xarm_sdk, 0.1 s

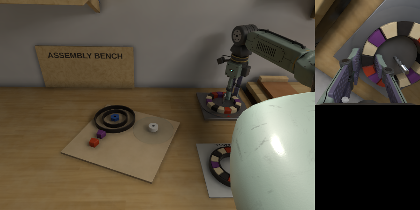R 857 -91 37, 0 0 -100, -70 71 0, 29. Base. Camera 44 261 543, 82 -5 -57, -4 -100 3
arm.set_servo_cartesian([857.0, -90.7, 37.4, 179.8, -0.1, -135.4])
arm.set_gripper_position(208)
base.move(0.0, 0.0, 0.0)

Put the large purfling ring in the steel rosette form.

arm.set_servo_cartesian([857.1, -90.7, 47.4, 179.8, -0.1, -134.9])
base.move(-0.1, 0.0, 0.0)
